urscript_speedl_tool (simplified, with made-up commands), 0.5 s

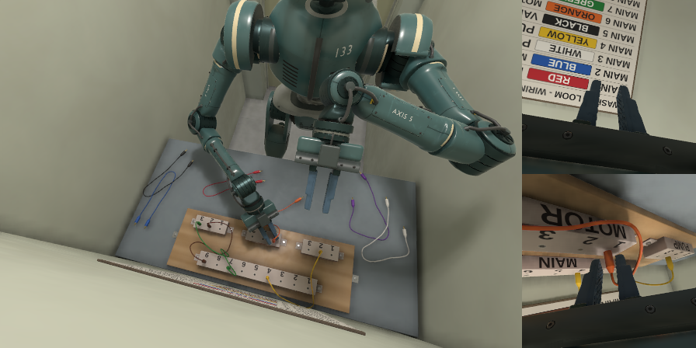R -18 847 167, 39 68 -63, 85 -1 52, 18. L 77 455 152, -19 57 -80, 97 -1 -24, 22. Base. Camera 906, -6 90 43, 100 6 0

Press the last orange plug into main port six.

right: speedl(in_tool([-0.004, 0.002, -0.030, 0.00, 0.01, 0.01]), a=5)
right: rq_move(205)
left: speedl(in_tool([0.000, 0.000, 0.000, 0.00, 0.00, 0.00]), a=5)
left: rq_move(203)
set_base([0.000, 0.000, 0.000])
